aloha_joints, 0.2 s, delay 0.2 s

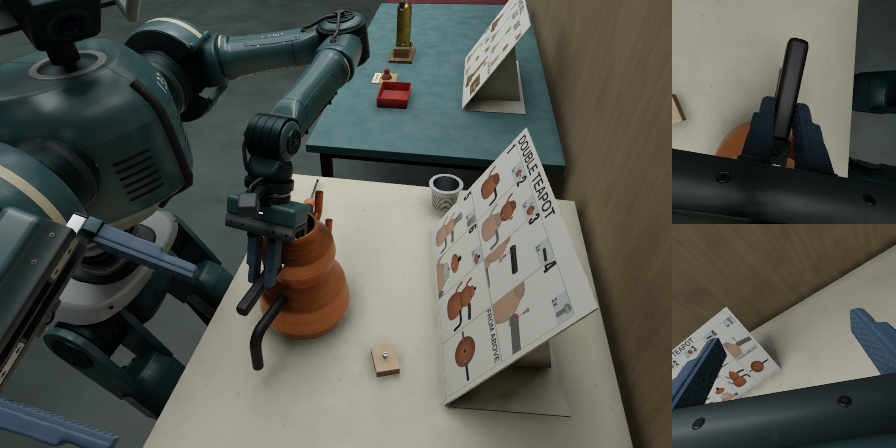R joints 9 66 52 142 -102 94 52, 356 -370 440, 91 4 -40, -10 -94 -34, 110. L joints 97 16 -95 117 -86 59 1, 301 -92 200, -7 -43 -90, -98 18 -1, 17. Torso joints 405. Base. Camera 543 -512 706, -21 72 -66, 97 23 -5
[1.687, 0.278, -1.654, 2.044, -1.507, 1.023, 0.013, 0.15, 0.163, 1.148, 0.900, 2.474, -1.778, 1.643, 0.908, 1.00, 0.405, 0.000, 0.000, 0.000]

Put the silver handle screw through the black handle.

[1.686, 0.278, -1.656, 2.044, -1.510, 1.021, 0.013, 0.32, 0.163, 1.148, 0.900, 2.473, -1.778, 1.643, 0.908, 1.00, 0.405, 0.000, 0.000, 0.000]
